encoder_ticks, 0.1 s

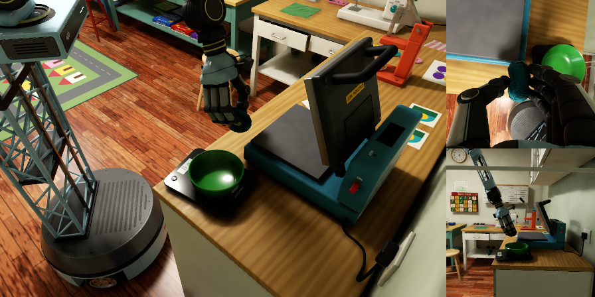R joints 2 40 -24 122 126 0 -8, 624 -297 139, 23 -35 -91, -72 -68 8, 36, tips 0 -33 175, 30 21 177, 0 26 178, -30 22 178. Torso joints 697. Camera 504 -961 668, 9 71 -70, 99 -14 -1
2069,2505,1777,3439,3476,2046,1961,36,0,-33,175,30,21,177,0,26,178,-30,22,178,697

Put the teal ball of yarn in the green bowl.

2173,2485,1841,3436,3431,2035,1925,21,0,-28,174,30,20,177,0,22,177,-30,21,177,697
